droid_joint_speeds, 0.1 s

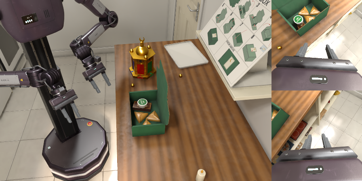R joints 3 25 -45 112 14 -72 33, 463 -72 1007, 55 4 -84, 7 -100 0, 35. L joints 0 41 -68 124 65 -65 18, 368 152 999, 60 9 -80, 15 -99 0, 64. Torso joints 934. Base. Camera 1201 -270 1796, -59 45 -67, 63 78 -4

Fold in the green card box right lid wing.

[0.00, 0.00, 0.00, 0.00, 0.00, 0.00, 0.00, 0.68, 0.00, 0.00, 0.00, 0.00, 0.00, 0.00, 0.00, 0.42, 0.000, 0.183, -0.236, 0.58]
